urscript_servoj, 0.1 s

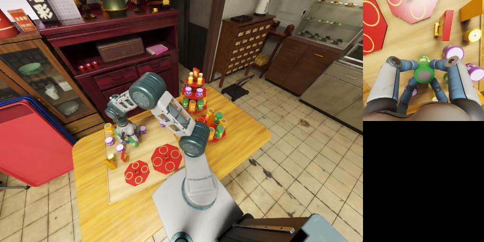R joints 23 -61 35 101 0 45 18, 532 186 845, 0 0 -100, 94 35 0, 47, tips 0 -31 156, 33 0 157, 0 35 156, -32 0 157. Torso joints 579. Base. Camera 6 125 1545, 54 -32 -78, -51 -86 0
servoj([0.4025, -1.0696, 0.6064, 1.7566, 0.0004, 0.7789, 0.3076])
rq_move(181)
set_thumb([0.000, -0.031, 0.156])
set_index([0.033, 0.000, 0.157])
set_middle([0.000, 0.035, 0.156])
set_ring([-0.032, 0.000, 0.157])
set_torso([0.579])
set_base([0.000, 0.000, 0.0000])

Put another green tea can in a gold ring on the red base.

servoj([0.4721, -1.1297, 0.5767, 1.7462, 0.0003, 0.8190, 0.2980])
rq_move(205)
set_thumb([0.000, -0.024, 0.154])
set_index([0.018, 0.000, 0.151])
set_middle([0.000, 0.022, 0.152])
set_ring([-0.017, 0.000, 0.151])
set_base([0.000, 0.000, -0.0003])
